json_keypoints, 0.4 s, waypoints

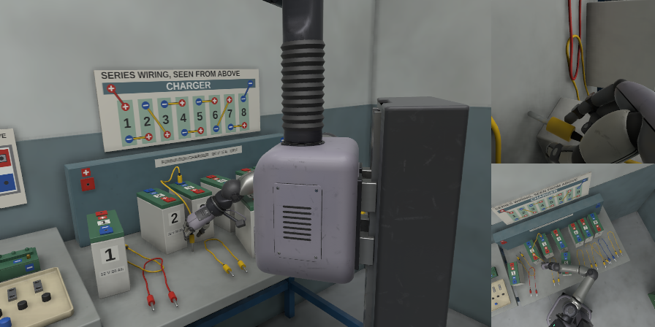R 446 -344 49, 48 -36 -80, 59 81 -1, 15, tips 13 20 104, 13 59 105, 5 37 62, -8 34 55. Base. Camera -38 544 503, 31 -92 -22, -95 -31 -4
{"arm": {"points": [388.5, -300.8, 145.6, 435.9, -357.8, 49.6, 456.4, -329.7, 49.4], "thumb": [12.6, 20.2, 104.0], "index": [13.1, 58.6, 105.0], "middle": [5.3, 36.5, 62.1], "ring": [-8.3, 33.9, 55.2]}, "base": [0.0, 0.0, 0.000]}

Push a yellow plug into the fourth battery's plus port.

{"arm": {"points": [388.6, -297.3, 147.1, 438.2, -351.5, 51.1, 455.1, -327.9, 50.9], "thumb": [12.6, 24.2, 104.0], "index": [13.1, 54.6, 105.0], "middle": [5.3, 36.5, 62.2], "ring": [-8.3, 33.9, 55.4]}, "base": [0.1, 0.1, 0.000]}
